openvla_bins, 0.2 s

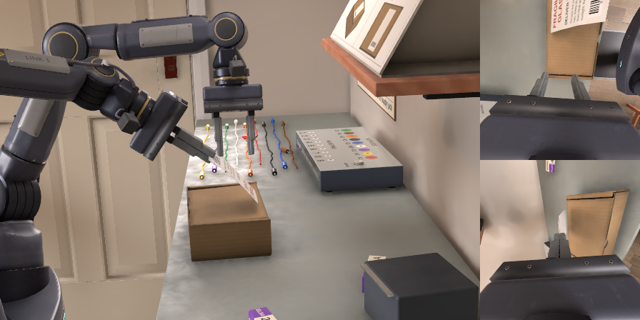R -57 -10 1257, 83 52 19, -55 82 18, 0. L -8 -20 1395, 6 100 1, -100 6 -4, 47. Base. Camera 483, -5 -96 -26

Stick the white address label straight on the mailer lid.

123 126 138 128 129 128 0 128 128 128 128 128 128 108 128 128 128
